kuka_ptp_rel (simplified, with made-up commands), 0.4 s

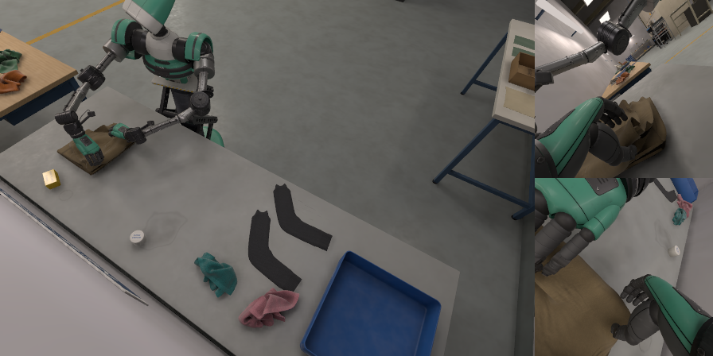R joints 81 15 -55 47 67 -80 -54, 667 -128 92, 9 -33 -94, 27 92 -29, 48, tips 15 15 124, 21 79 125, 3 79 125, -13 79 122, -28 81 109. L joints 76 21 -77 67 133 -64 -82, 500 -75 82, -13 -43 -89, 27 85 -45, 47, tips 15 -16 125, 21 -78 126, 4 -78 125, -13 -78 121, -27 -80 109. Torso joints 241. Base. Camera 1278 845 1161, -56 -10 -82, -25 97 5

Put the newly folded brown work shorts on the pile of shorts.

R: PTP_REL {A1 4.58, A2 -0.76, A3 -0.50, A4 -0.45, A5 1.67, A6 -3.45, A7 1.48}
R: GRIP(55.7)
R: SET_thumb({thumb_x 0.9, thumb_y -3.0, thumb_z 0.0})
R: SET_index({index_x 0.1, index_y 3.2, index_z 0.0})
R: SET_middle({middle_x 0.7, middle_y 3.3, middle_z 0.1})
R: SET_ring({ring_x 0.0, ring_y 4.2, ring_z 0.0})
R: SET_little({little_x 0.0, little_y 4.1, little_z 0.1})
L: PTP_REL {A1 3.43, A2 2.12, A3 1.51, A4 3.69, A5 0.24, A6 -1.24, A7 4.81}
L: GRIP(54.5)
L: SET_thumb({thumb_x -0.1, thumb_y 3.8, thumb_z 0.0})
L: SET_index({index_x 0.0, index_y -3.6, index_z 0.0})
L: SET_middle({middle_x 0.0, middle_y -3.7, middle_z 0.2})
L: SET_ring({ring_x 0.0, ring_y -3.6, ring_z 0.0})
L: SET_little({little_x 0.0, little_y -5.0, little_z 0.4})
SET_torso({t1 -0.9})
